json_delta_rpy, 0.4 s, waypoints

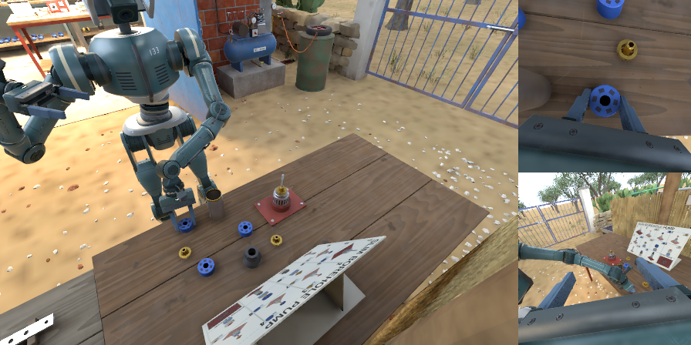R 343 -218 424, 47 84 -25, 88 -48 6, 110. L 561 -67 17, 45 -7 -89, -12 -99 1, 50. Base. Camera 1112 -87 725, -63 37 -69, 52 86 -1

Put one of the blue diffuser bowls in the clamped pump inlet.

{"left": {"position": {"x": 0.0, "y": -0.1, "z": 24.0}, "rotation": {"roll": 0.0, "pitch": 0.0, "yaw": 0.5}, "grip": 0.36}}
